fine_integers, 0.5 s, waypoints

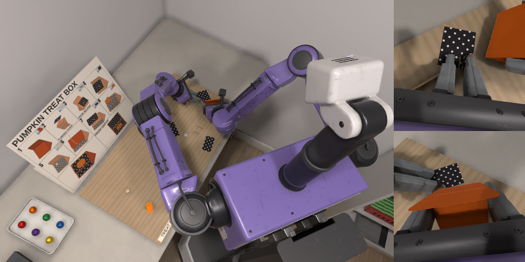R 523 -53 64, 77 -19 -61, -19 -98 6, 77. L 598 -3 28, 0 -67 -74, -100 0 0, 18. Base. Camera -41 332 1074, 40 -24 -88, -37 -93 8
52343,-5271,6380,26965,-2269,13101,7687,59782,-342,2762,17908,-17944,6845,1802,0,0,0

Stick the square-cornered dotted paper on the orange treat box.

50169,-5238,7024,26940,-2289,13078,7094,59401,-938,2752,17915,-17945,6863,1800,10,1,-1
